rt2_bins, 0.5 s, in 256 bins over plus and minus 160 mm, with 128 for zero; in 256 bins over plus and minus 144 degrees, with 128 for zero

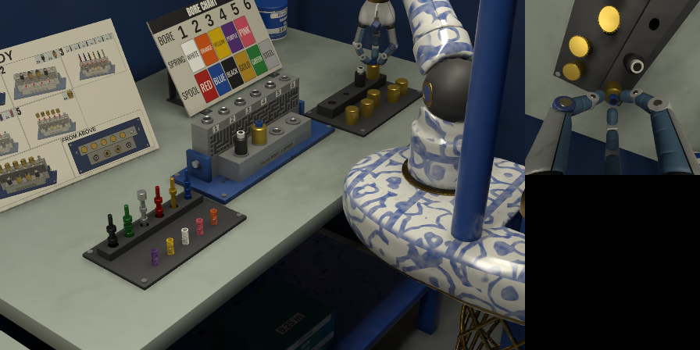R 482 -429 86, 0 0 -100, 100 0 0, 25, tips 0 -21 147, 18 10 147, -18 10 147. Base. Camera -531 1280 938, 54 -67 -52, -78 -62 -1

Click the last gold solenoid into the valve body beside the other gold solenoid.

0 128 128 126 128 128 128 255 128 134 127 123 125 127 134 124 126 128 128 128
